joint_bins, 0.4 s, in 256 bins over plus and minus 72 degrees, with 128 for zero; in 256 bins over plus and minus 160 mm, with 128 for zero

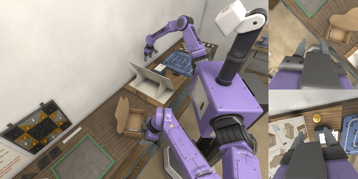R joints 159 48 -34 84 -15 -50 14, 410 -664 207, 14 -9 -99, -59 -81 0, 71. L joints 138 63 56 139 -69 -87 98, 424 193 312, 43 -1 -90, -2 -100 0, 50. Torso joints 819. Base. Camera 386 493 976, 12 -69 -72, -99 -8 -9

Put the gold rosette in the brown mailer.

106 140 139 118 126 139 121 192 128 128 128 128 128 128 128 135 128 128 128 128
